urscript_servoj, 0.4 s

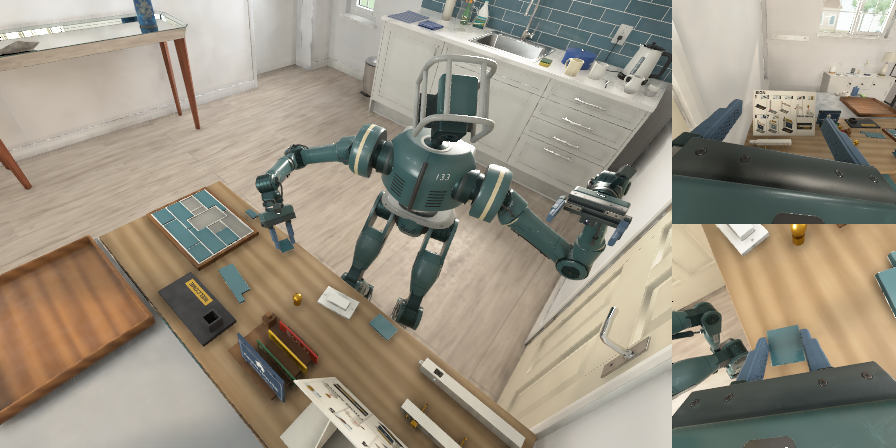R joints -11 61 18 116 -88 79 -43, 390 -337 50, 31 52 -80, 86 -51 0, 45. L joints 20 66 59 129 -85 84 5, 323 380 455, 95 -32 -7, -32 -93 -18, 110. Torso joints 265. Base. Camera 1057 99 936, -66 -26 -70, -45 89 9
servoj([-0.1887, 1.0702, 0.3184, 2.0301, -1.5421, 1.3826, -0.7455]) # right
rq_move(151) # right
servoj([0.3516, 1.1516, 1.0274, 2.2533, -1.4882, 1.4647, 0.0873]) # left
rq_move(0) # left
set_torso([0.265])
set_base([0.000, 0.000, 0.0000])

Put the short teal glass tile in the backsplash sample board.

servoj([-0.3238, 1.0226, 0.5946, 1.9808, -1.6782, 1.3748, -0.4900]) # right
rq_move(171) # right
set_base([0.000, 0.000, -0.0001])
